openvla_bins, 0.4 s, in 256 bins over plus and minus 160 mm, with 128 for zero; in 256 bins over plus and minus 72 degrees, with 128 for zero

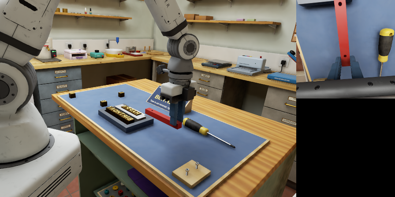R 89 66 646, -3 94 33, 75 -20 63, 20. Base. Camera 360, 5 -94 -33

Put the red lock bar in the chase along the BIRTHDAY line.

57 108 149 128 128 128 25 128 128 128
